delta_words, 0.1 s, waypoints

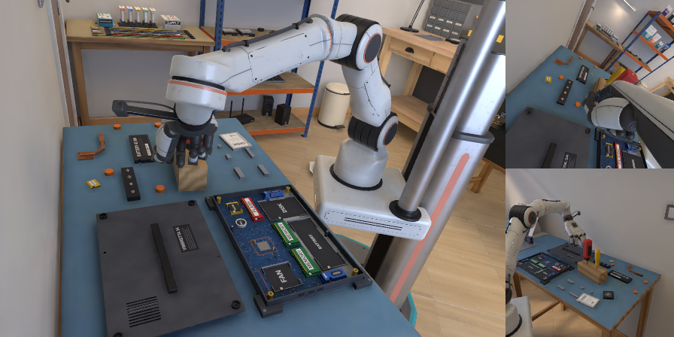R -112 437 639, -3 100 -1, -20 0 98, 0, tips 56 114 128, 30 150 176, 6 121 165, -13 46 96, -28 48 88. Base. Camera 1345, 7 52 85, 99 -13 0

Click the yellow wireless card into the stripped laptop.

R left 88 down 19 away 32 ccw 31 tipright 1 open 5t499500500i500502499m500510506r500501499l501500500 B500500500
